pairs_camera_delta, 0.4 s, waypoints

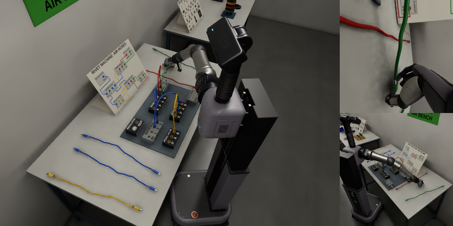R -7 -352 1775, 5 24 97, -98 -16 8, 11, tips 14 23 91, 14 56 92, 5 37 62, -8 34 55. Base. Camera 1118, 4 -65 -76

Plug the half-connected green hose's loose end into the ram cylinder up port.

position x=+0 y=-1 z=-1 grip=-7 thumb thumb_x=+0 thumb_y=+3 thumb_z=+0 index index_x=+0 index_y=-7 index_z=+0 middle middle_x=+0 middle_y=+0 middle_z=+0 ring ring_x=+0 ring_y=+0 ring_z=+0 | base forward=+0 left=+0 turn_left=+0.0
